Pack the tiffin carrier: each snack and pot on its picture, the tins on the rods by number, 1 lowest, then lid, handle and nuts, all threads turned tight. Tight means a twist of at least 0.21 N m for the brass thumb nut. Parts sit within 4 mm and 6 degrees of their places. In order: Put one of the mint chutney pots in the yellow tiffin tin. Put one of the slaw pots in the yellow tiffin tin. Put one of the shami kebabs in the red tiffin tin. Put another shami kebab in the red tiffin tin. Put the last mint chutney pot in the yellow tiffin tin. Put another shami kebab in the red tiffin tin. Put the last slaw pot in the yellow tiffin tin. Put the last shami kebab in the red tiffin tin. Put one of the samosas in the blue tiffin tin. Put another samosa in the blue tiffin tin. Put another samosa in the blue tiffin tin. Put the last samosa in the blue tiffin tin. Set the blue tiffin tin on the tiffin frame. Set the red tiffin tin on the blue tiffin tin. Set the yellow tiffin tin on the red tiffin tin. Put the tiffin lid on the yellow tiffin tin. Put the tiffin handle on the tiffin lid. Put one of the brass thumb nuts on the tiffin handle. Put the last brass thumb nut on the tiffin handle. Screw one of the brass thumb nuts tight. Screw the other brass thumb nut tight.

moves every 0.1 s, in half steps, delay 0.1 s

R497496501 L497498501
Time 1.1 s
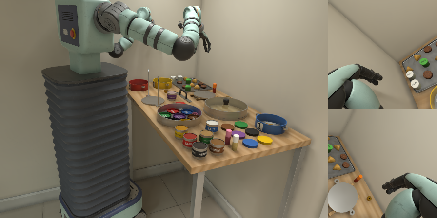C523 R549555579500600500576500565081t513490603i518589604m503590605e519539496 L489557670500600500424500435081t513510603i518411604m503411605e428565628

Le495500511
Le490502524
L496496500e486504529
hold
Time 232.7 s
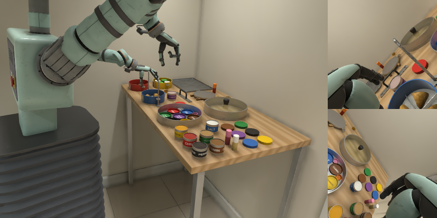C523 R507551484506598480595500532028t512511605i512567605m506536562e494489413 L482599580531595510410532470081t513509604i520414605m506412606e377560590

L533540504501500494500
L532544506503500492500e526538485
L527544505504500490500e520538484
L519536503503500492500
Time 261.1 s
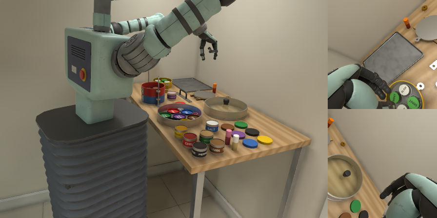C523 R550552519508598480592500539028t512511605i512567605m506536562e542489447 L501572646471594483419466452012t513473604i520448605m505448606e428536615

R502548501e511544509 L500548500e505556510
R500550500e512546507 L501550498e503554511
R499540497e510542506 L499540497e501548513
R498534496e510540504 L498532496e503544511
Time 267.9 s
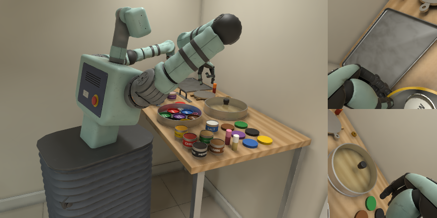C523 R550579519508598480592500539028t512511605i512567605m506536562e547516449 L515611660464593491415463462000t513467604i520456604m506455605e448572619

L490430441
L488428433501500503500
L487426430
L489426431
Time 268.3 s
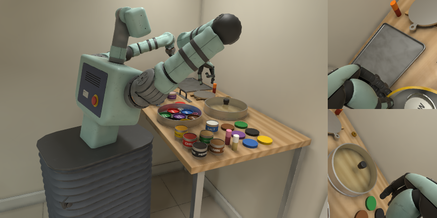C523 R550579519508598480592500539028t512511605i512567605m506536562e547516449 L513597648464593492415464462000t513467604i520456605m506455605e441567621

L489426431
L489426431497502501500
L489426431
L488428433
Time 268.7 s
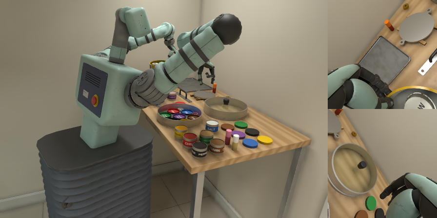C523 R550579519508598480592500539028t512511605i512567605m506536562e547517449 L510582634464593492415464462000t513467604i520456605m506455605e437558621

L488434436
L491452435
L489470434
L487484423
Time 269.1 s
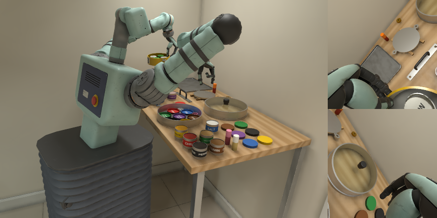C523 R550579519508598480592500539028t512511605i512567605m506536562e547516449 L508569620464593492415464462000t513467604i520456605m506455605e436549619

L484494412499502502500
L483500407
L485502408
L486506420
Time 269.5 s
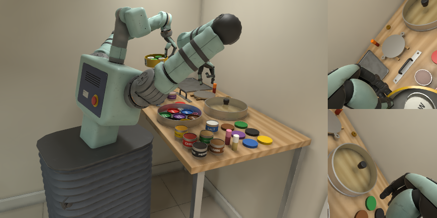C523 R550579519508598480592500539028t512511605i512567605m506536562e547517449 L505568602464593493414464463000t513467604i520456605m506455605e434544618

L490510437
L493512458
L495510473
L496504488
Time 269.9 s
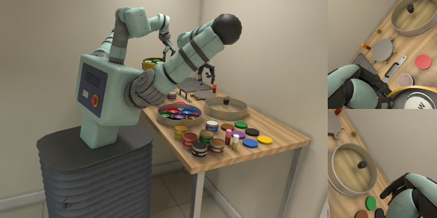C523 R550579519508598480592500539028t512511605i512567605m506536562e547517449 L503571588464593493415464463000t513467604i520456605m506454605e435542617

hold
hold
L499500497498502503500
L499506497494504506500
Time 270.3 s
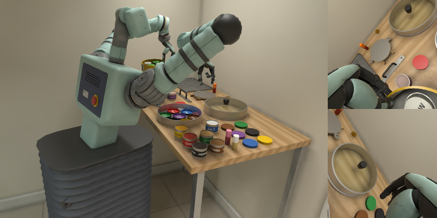C523 R550579519508598480592500539028t512511605i512567605m506536562e547517449 L503572587464593492415463463000t513467604i520456605m506454605e435542617

L498514499493506507500
L499520502494506506500
L499526502495504504500
L498528499495502504500
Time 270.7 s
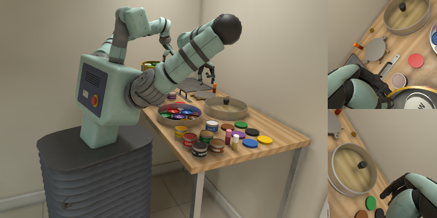C523 R550579519508598480592500539028t512511605i512567605m506536562e547517449 L503576587460591490415459468000t513467604i520456605m506454605e436545618

L498522496
L498512499
L498504499
hold
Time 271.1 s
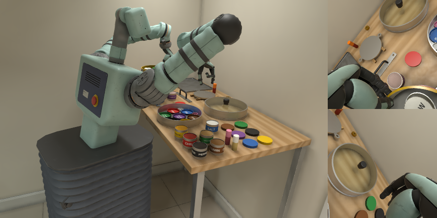C523 R550579519508598480592500539028t512511605i512567605m506536562e547517449 L503582587458590488415457470000t513467604i520456605m506454605e436548619

hold
hold
hold
hold
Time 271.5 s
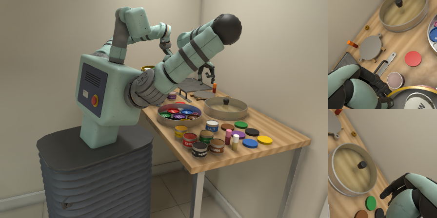C523 R550579519508598480592500539028t512511605i512567605m506536562e547517449 L503582587458590488415457470000t513467604i520456605m506454605e436548619

L498496499
hold
hold
L500498500500498500500
